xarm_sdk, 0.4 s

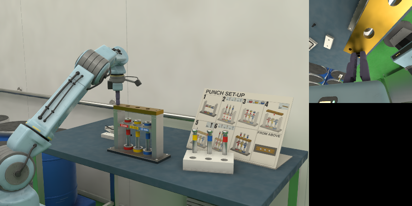R 647 102 227, 0 0 -100, -72 -70 0, 8. Base. Camera -463 -901 497, 80 58 -18, 59 -81 0
arm.set_servo_cartesian([646.6, 101.7, 226.7, -179.8, -0.2, -45.8])
arm.set_gripper_position(99)
base.move(0.0, 0.0, 0.0)

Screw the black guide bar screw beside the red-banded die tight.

arm.set_servo_cartesian([645.0, 104.0, 225.7, -179.9, 0.0, -92.3])
arm.set_gripper_position(0)
base.move(0.1, 0.0, 0.0)
